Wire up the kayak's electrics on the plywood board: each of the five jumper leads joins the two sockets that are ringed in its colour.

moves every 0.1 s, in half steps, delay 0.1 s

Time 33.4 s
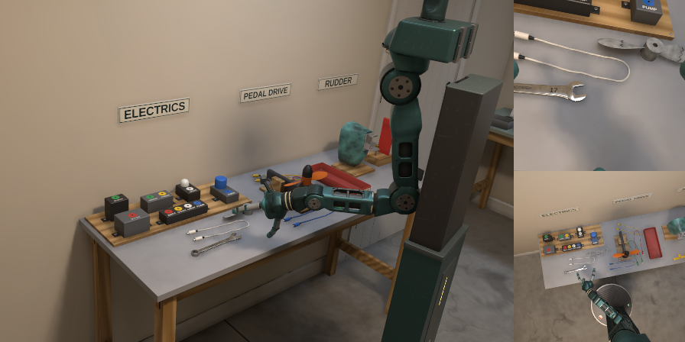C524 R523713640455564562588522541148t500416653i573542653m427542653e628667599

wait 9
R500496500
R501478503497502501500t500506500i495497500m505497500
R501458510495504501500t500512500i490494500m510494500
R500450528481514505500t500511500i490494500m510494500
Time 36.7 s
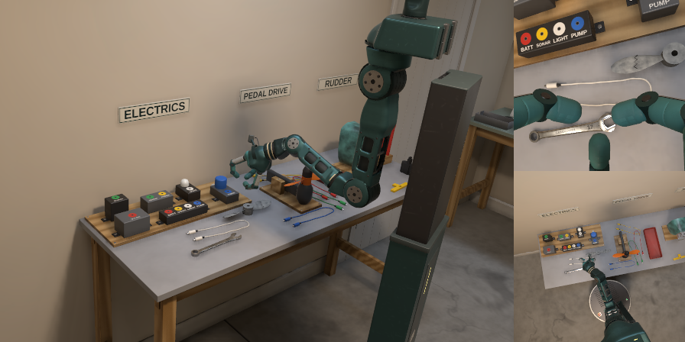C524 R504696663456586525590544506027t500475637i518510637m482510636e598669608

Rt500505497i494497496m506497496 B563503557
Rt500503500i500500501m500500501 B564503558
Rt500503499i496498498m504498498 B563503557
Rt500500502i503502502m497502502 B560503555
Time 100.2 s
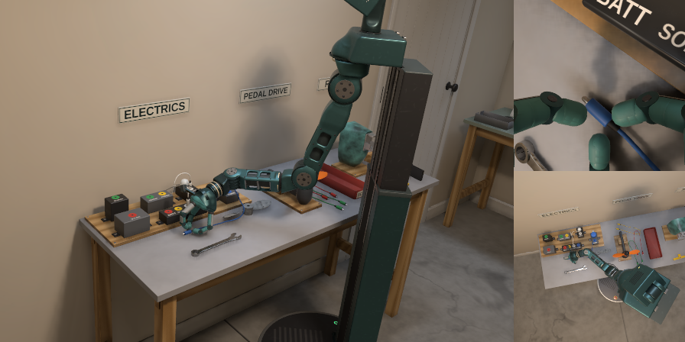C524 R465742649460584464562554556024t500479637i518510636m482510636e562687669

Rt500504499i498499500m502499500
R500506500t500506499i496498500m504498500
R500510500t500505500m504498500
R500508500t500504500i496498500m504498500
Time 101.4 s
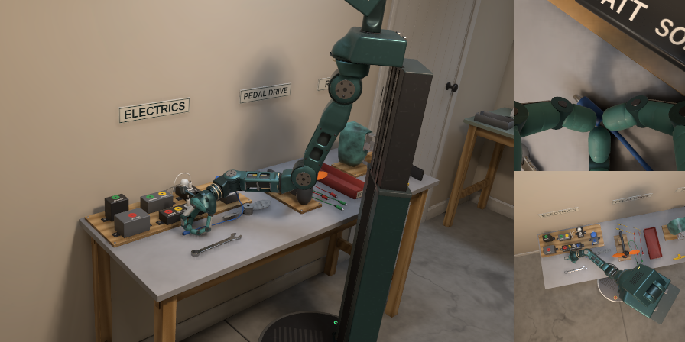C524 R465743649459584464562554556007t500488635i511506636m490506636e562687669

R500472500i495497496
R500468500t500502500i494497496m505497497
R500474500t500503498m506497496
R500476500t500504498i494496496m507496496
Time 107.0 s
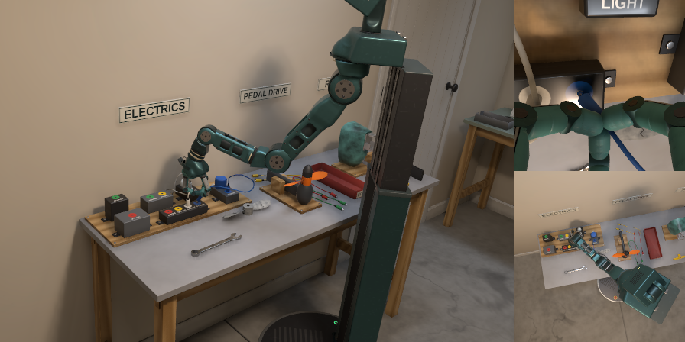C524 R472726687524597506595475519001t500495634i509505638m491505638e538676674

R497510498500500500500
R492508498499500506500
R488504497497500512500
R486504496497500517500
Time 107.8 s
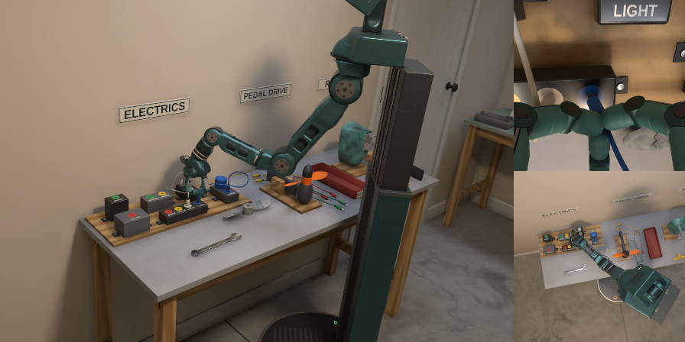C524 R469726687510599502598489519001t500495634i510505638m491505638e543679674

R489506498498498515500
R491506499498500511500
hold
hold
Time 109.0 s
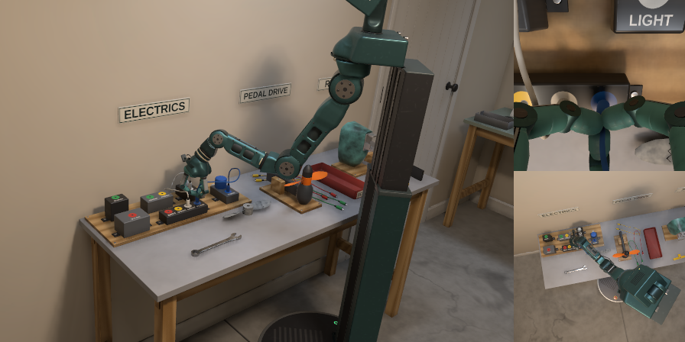C524 R467726686499600501598501520002t500494635i510506637m490506638e547681674

R500528500
R498526499
hold
hold
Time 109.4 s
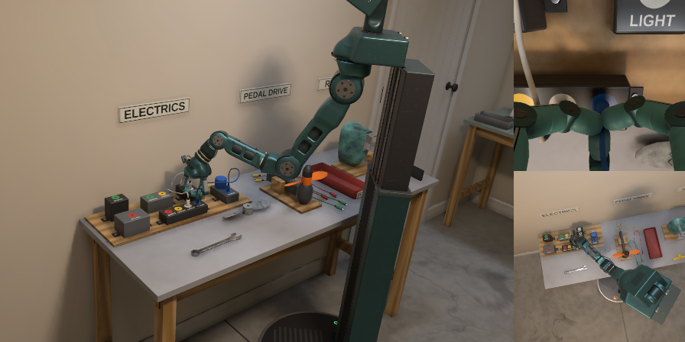C524 R467727686499600501598501520002t500494635i510506637m490506637e547681674

R498512499t500506495i486492489m514492489
R500502500500500500500t500498498i494497494m506497494
R499500502t500489501i504503498m496502498
Rt500486503i508505499m492505499
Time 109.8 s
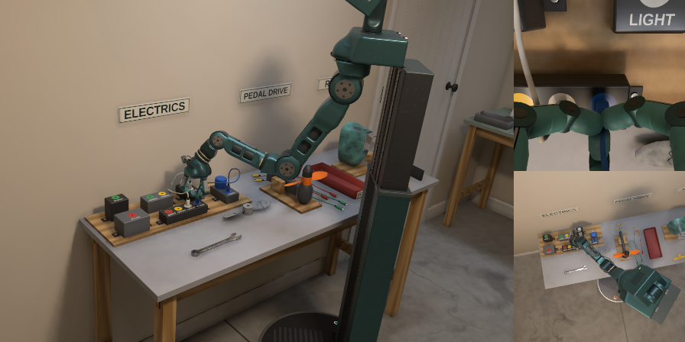C524 R467727686499600501598501520003t500493634i510506636m490506637e548682674

Rt500486504i509505501m491505501
R500496500t500491502
R498484499t500494501i502501501m498501501
R498466499
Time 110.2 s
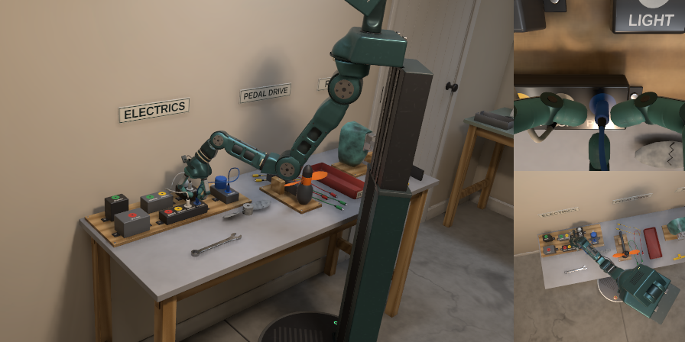C524 R467727686499600501598501520025t500478637i518510636m482510636e548682674

R498446496t500498500
R499430495502500504500t500500499
R499420486504494521500t500502500
R501418479508486537500t500504500
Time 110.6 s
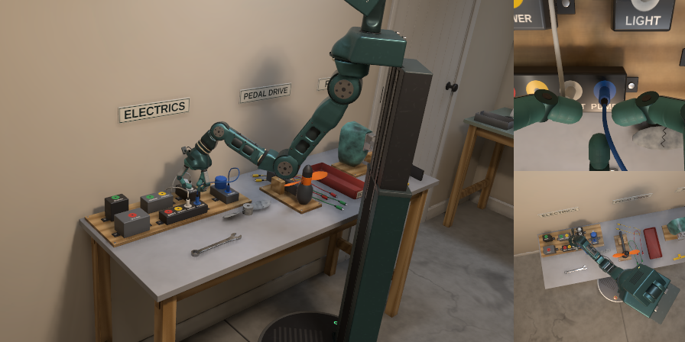C524 R467716686497600501598503520027t500476637i518510637m482510637e546681674

R501420468509480547500
R498424460510476550500
R495430450510476550500
R492434447509478547500
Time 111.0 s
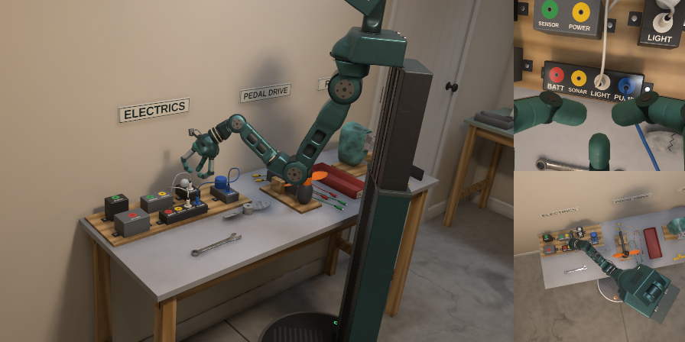C524 R465698679465594505589531534025t500479637i518510637m482510637e556685671

R492442451506480536500
R493454461504484525500
R495476476501492514500
R498492492
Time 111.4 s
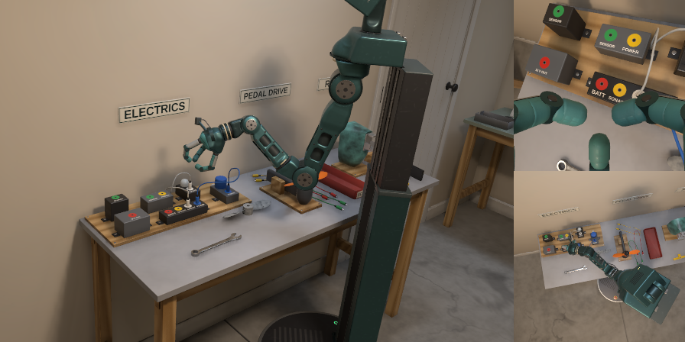C524 R463685669440580503571552547024t500479637i518510637m482510637e563687668

hold
R499500502500500500500
B500500500
B497500495
B491500487
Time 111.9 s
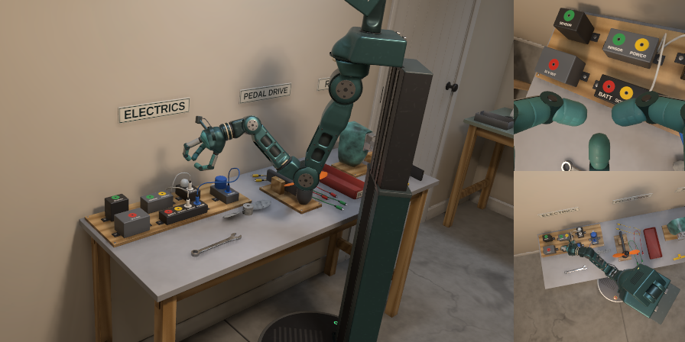C524 R463684668438579502569554548024t500479637i518510637m482510637e564687668

B483500475
B476501461
R506496501 B470502448
R505498503 B465503438
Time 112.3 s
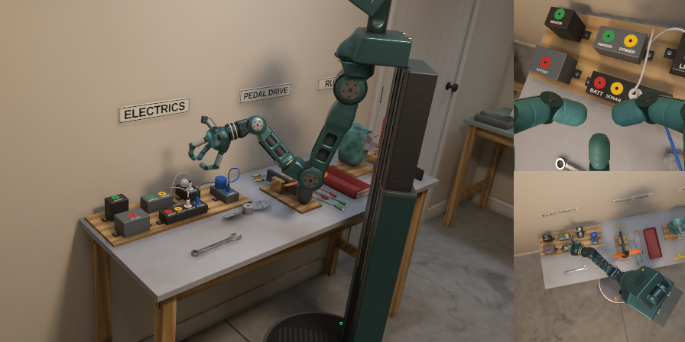C524 R469685673439579504571553546024t500479637i518510637m482510637e570687669

B459504431
R502500501 B453505425
B449506422
B445506419
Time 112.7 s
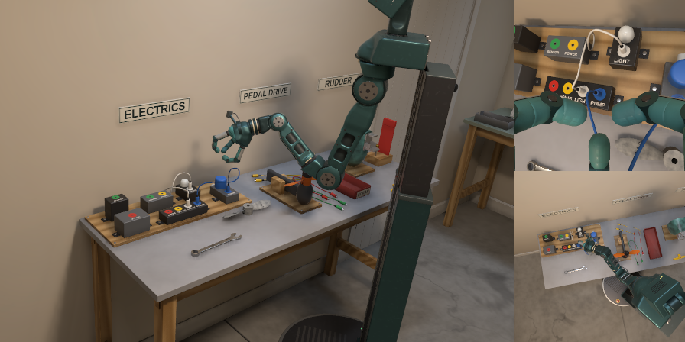C524 R493685698441579516579553530024t500479637i518510637m482510637e595687675

B443507418
B440507417
R498500499 B439507417
B439507419
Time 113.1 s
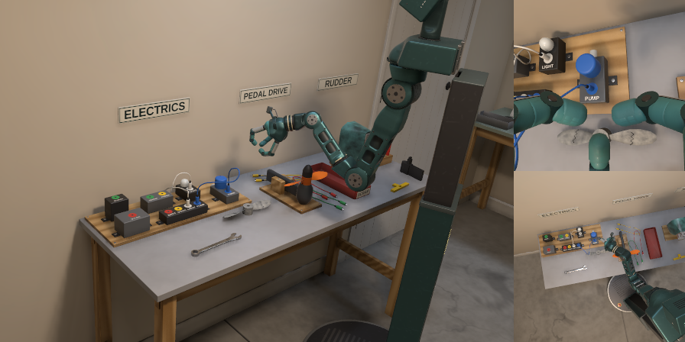C524 R525684719445579529584554513024t500479637i518510637m482510637e616687675

B439507420
B439507423
B442506427
B445506431
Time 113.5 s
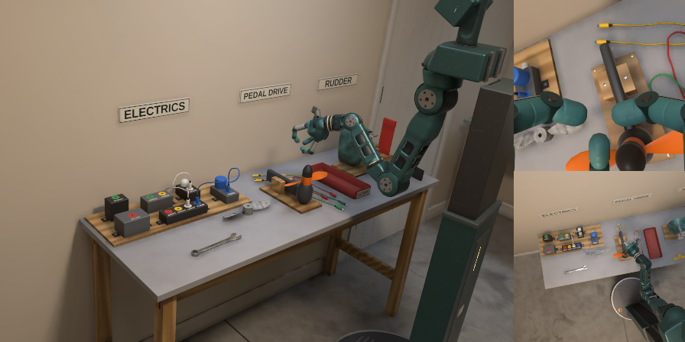C524 R573684734455579543584554489024t500479637i518510637m482510637e650687665

B449505435
B453505441
B458504448
R497502501 B463504456
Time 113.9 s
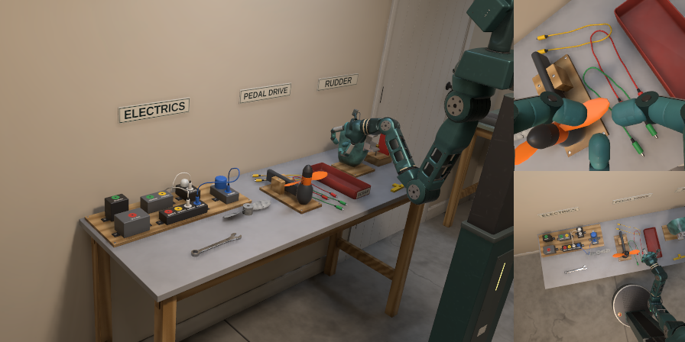C524 R605684737464579550580554474024t500479637i518510637m482510637e666687656

R496502500 B468503464
B475502474
B482502484
R495502501 B489502491
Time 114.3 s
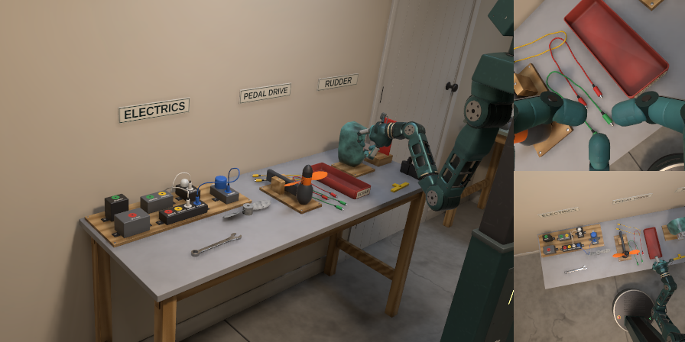C524 R629684734471578555576554463024t500479637i518510637m482510637e678687647

R495502504 B495502497
hold
hold
hold
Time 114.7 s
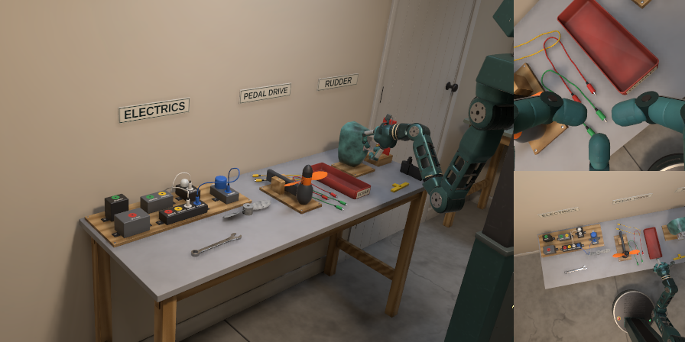C524 R631684732472579555576554462024t500479637i518510637m482510637e680687644

hold
hold
hold
hold
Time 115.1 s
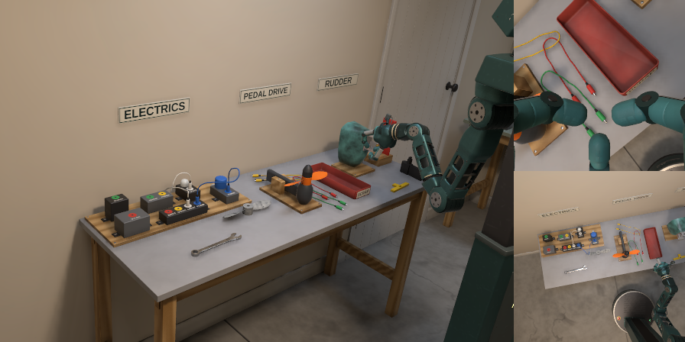C524 R632684733472579555575554462024t500479637i518510637m482510637e680687644

hold
hold
R496502495497498501500 B500500500
R491510492496494500500
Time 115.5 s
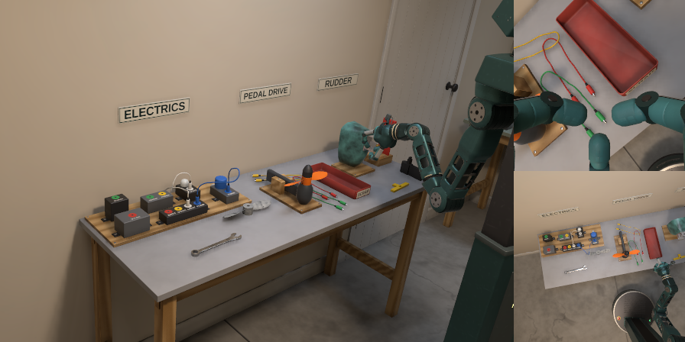C524 R632684733472579555575553462024t500479637i518510637m482510637e680687645

R483542490492492502500
R479574488488488505500
R480590486486488508500
R482592487487490511500
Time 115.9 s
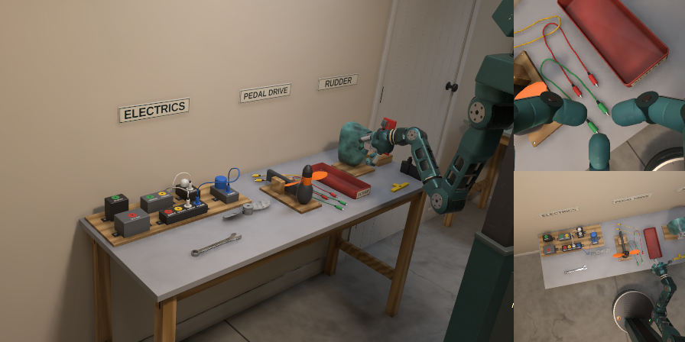C524 R629693731468581549577552463024t500479637i518510637m482510637e681688643

R483592490487494513500
R480592491487496513500
R477590496486498512500
R475588499485500510500
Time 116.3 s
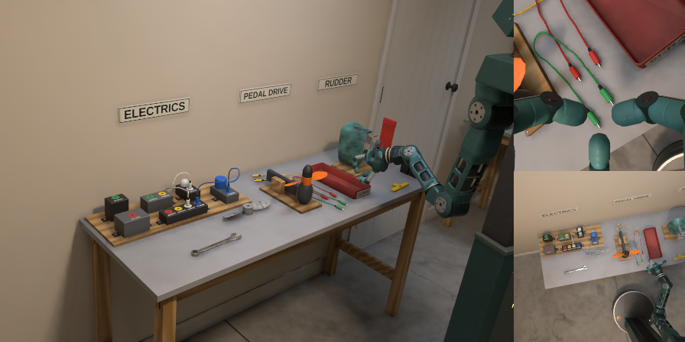C524 R624713728458582538574555462024t500479637i518510637m482510637e683689638

R476574505487502506500
R477556507491502504500
R482540508495500501500
R487526506496500500500
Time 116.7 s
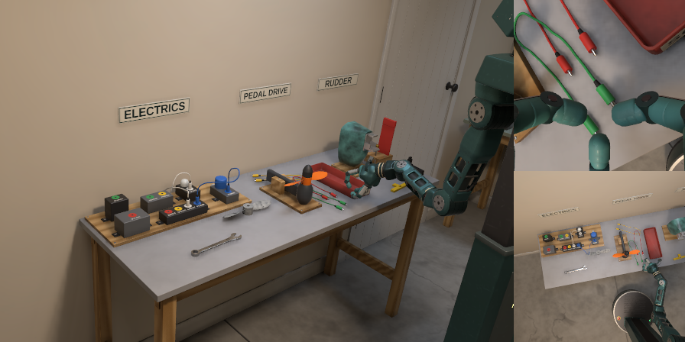C524 R618730729454583530571555456024t500479637i518510637m482510637e681688642

R492512505
hold
hold
hold
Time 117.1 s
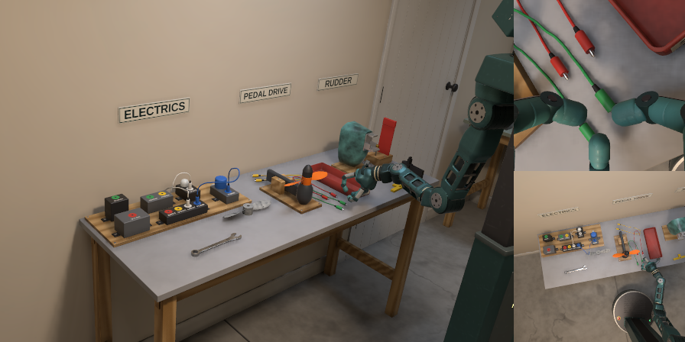C524 R617733729454584529571554455024t500479637i518510637m482510637e680688644

R483520509
R467540516
R471542513
R486534508
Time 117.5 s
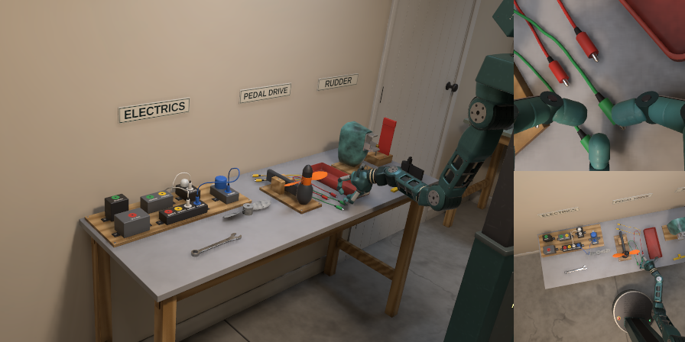C524 R612739732454584529571554455024t500479637i518510637m482510637e677686648

R495526504502500501500
R499516502
R501508498
R500504500t500503500i497498500m503498500
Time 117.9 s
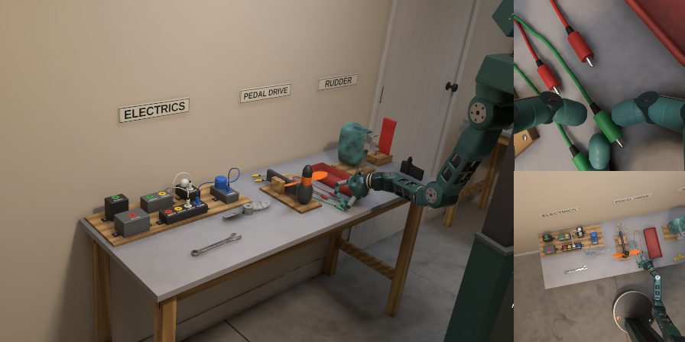C524 R612743732454584530571555455024t500479637i518510637m482510637e677686649

R500506500t500505500i495497500m505497500
R500506500
Rt500504500i495497500m505497500
R500506500t500504500i495497500m505497500
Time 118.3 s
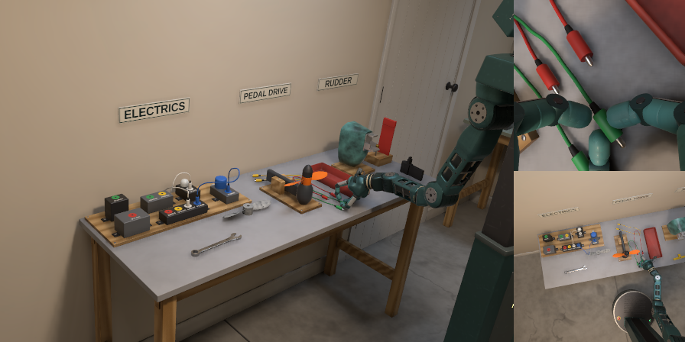C524 R612743732454584530571555455015t500484637i514508637m486508637e676686650

Rt500504500i500500499m500500499
Rt500505500m499500499
Rt500505500
R501504498t500501498i496497498m504498498
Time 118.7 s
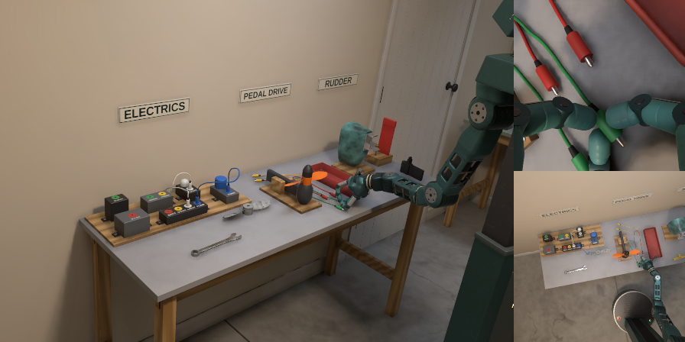C524 R612743732454584530571555455011t500489637i514508637m487508636e676686650

R501496498t500503496i491495495m508495496
R501486498
R500476500
R501474498t500504497i490495494m508496494
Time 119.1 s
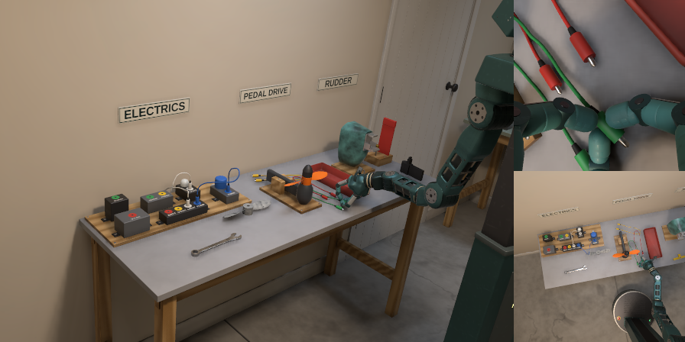C524 R612741732454584530571555455010t500489636i513508637m488507637e677686649

R500468500m509495494
R500468500t500505497i489494493m510495493
R500480500t500505496i488494492m511495492
hold
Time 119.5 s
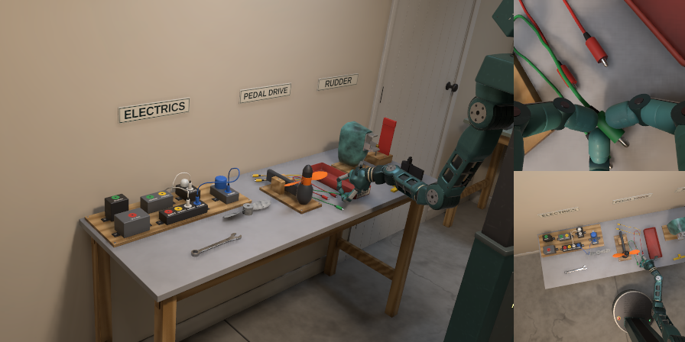C524 R612735732454584530571555455010t500489636i513507637m488507637e677686648

R500498500t500506496i487493491m512494492
hold
hold
R500478500
R503450502502498501500
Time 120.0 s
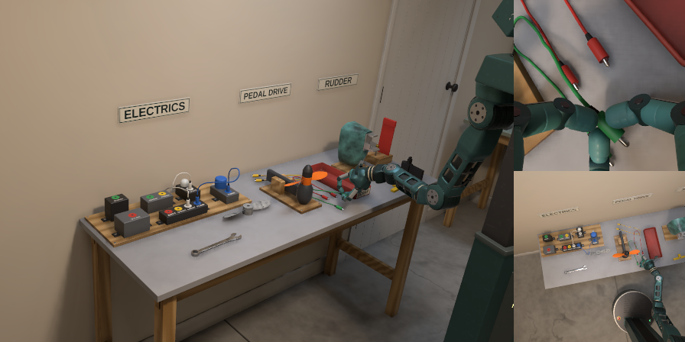C524 R612733732454584530571555455010t500489636i513507637m488507637e678686647

R516424505510498503500i487494491m512494491
R531408507518498506500
R538400511522496506500
R538398514522496506500i487494491m512495491
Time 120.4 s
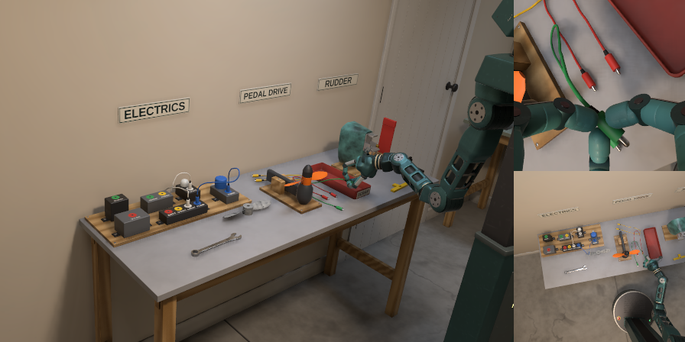C524 R616717733451579536570561462010t500489636i513507637m488507637e680687645

R531396514524492503500i487494490m512495491
R522394511523488500500t500505496i487494490m512495491
R513392510523486497500i487494491m512495491
R509392508524486495500i487494491m512495491
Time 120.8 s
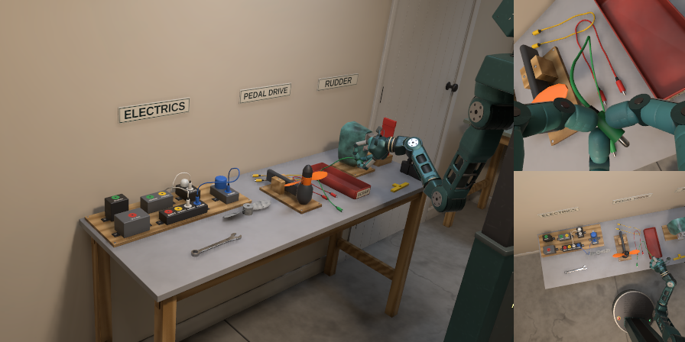C524 R622694736447571546571567478010t500489636i513507637m488507637e682687645

R508394507526484492500i487494491m512495491
R506392506527482490500i487494491m512495491
R506392506526480488500i487494491m512495491
R504392505527480486500i487494491m512495491
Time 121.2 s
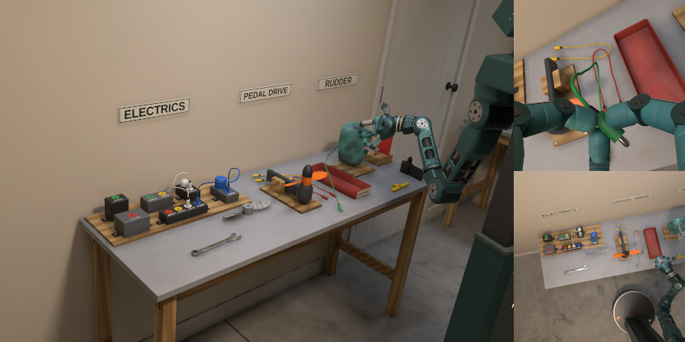C524 R624670738445565553576564500010t500489636i513507637m488507637e681685654

R501392503527480481500i487494491m513495491
R499394502527480479500i487494491m513495491
R500394500528478477500t500505497i487494491m513495491
R500394500527478474500i487494491m513495491
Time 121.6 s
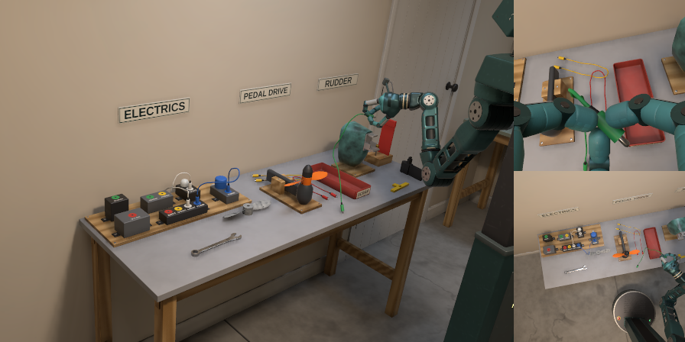C524 R624647738446562557583550524010t500489636i513507637m488507637e678676670

R500396500525480473500i487494491m513495491
R500394500524482472500i487494491m513495491
R500394500521484476500i487494490m513495490
R497390501521488480500i487494490m513495490
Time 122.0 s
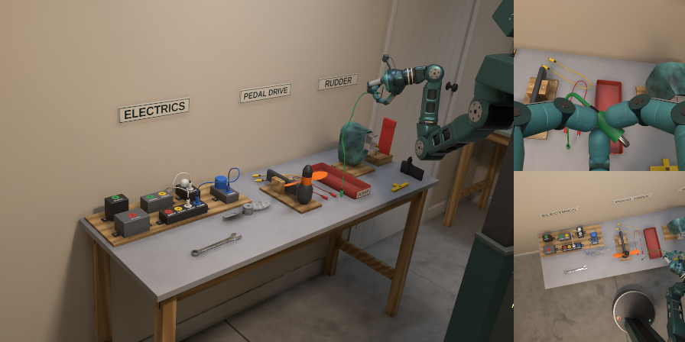C524 R624624739450561562586527544010t500489636i513507637m488507637e673660689

R499390502517492487500i487495490m513495490
R502390508511494493500i487495491m513496491
R509394524500498496500i487495491m513496491
R516402544490502497500i487495491m513496491
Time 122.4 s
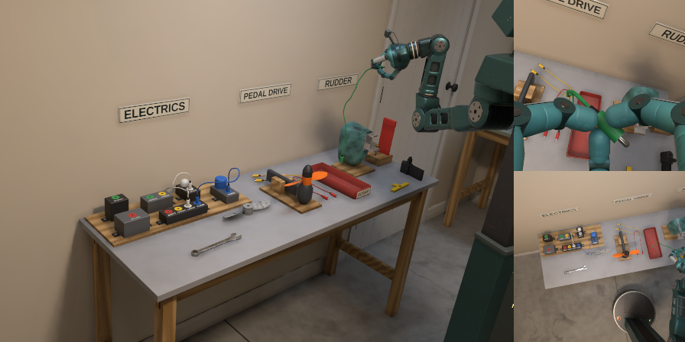C524 R624601740452559565585514551010t500489636i513507637m488507637e669638702

R521422563473506495500i487495491m513496491
R523444579460512493500i487495491m513496491
R524466582460518488500i487495491m513496491
R521482578465522484500i487495491m513496491
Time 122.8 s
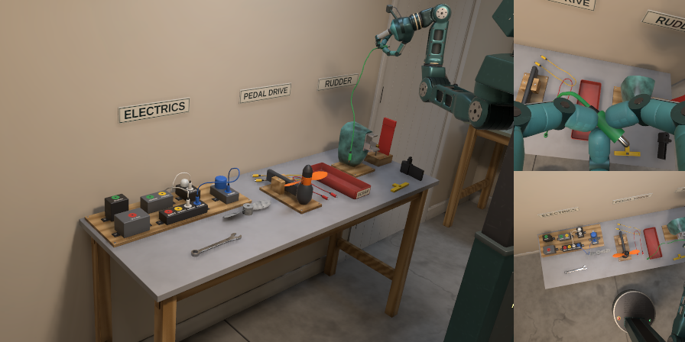C524 R629586754459574553589520542010t500489636i513507637m488507637e672612709

R521492571480524483500i487495491m513496491
R518498564500522481500i487495490m513496490
R516502559509520485500i487495490m513496490
R514502548510516494500i487495491m513496491
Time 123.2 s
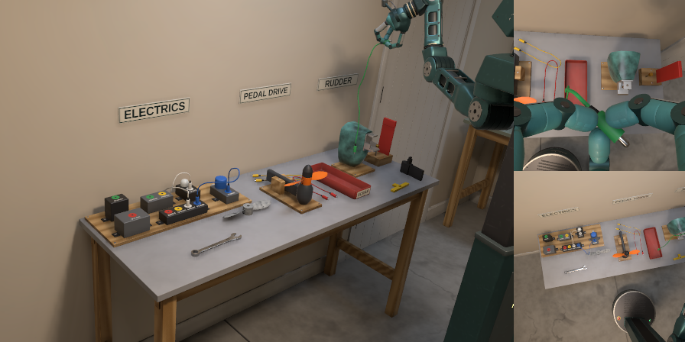C524 R634584768477584549596512525010t500489636i513507637m488507637e672593709

R509502531509510501500i487495491m513496491
R505502515i487495491m513496491
Ri486495490m513496490
Ri486495490m513496490
